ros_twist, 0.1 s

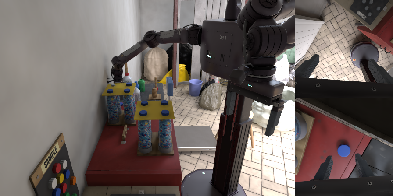R 458 -604 968, 0 0 -100, -1 -100 0, 50. L 455 426 1309, 0 0 -100, 0 -100 0, 110. Base. Camera 903 698 1602, -42 -80 -43, -88 48 -4

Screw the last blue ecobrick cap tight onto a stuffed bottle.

right_twist: {linear: {x: -0.001, y: 0.000, z: -0.089}, angular: {x: 0.00, y: 0.00, z: 0.00}}
right_gripper: {position: 0.050}
left_twist: {linear: {x: 0.000, y: 0.000, z: 0.000}, angular: {x: 0.00, y: 0.00, z: 0.00}}
left_gripper: {position: 0.110}
cmd_vel: {linear: {x: 0.000, y: 0.000}, angular: {z: 0.00}}
